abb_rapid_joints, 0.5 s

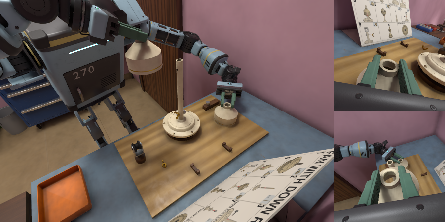R joints 136 38 -82 110 -71 41 5, 470 26 441, 25 85 -47, 96 -29 0, 32. L joints 69 58 -60 70 -14 52 -106, 603 323 98, 48 -87 -13, -87 -49 0, 32. Torso joints 421. Base. Camera 854 -229 575, -58 48 -66, 69 72 -7
T_ROB_R: MoveAbsJ [135.7,37.8,-81.9,110.4,-71.2,41.0,4.7], vmax, fine, tool0;
T_ROB_R: g_MoveTo 31.6;
T_ROB_L: MoveAbsJ [69.5,57.7,-59.8,70.1,-14.4,51.5,-105.7], vmax, fine, tool0;
T_ROB_L: g_MoveTo 31.7;
Set_torso [421.5];
Set_base [0.0,0.0,0.0];

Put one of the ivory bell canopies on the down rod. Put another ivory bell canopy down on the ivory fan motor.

T_ROB_R: MoveAbsJ [136.5,26.8,-84.2,102.7,-75.4,38.6,8.7], vmax, fine, tool0;
T_ROB_R: g_MoveTo 0.2;
T_ROB_L: MoveAbsJ [69.5,57.8,-59.7,70.3,-14.4,51.5,-105.6], vmax, fine, tool0;
T_ROB_L: g_MoveTo 0.3;
Set_base [-0.1,0.2,0.0];
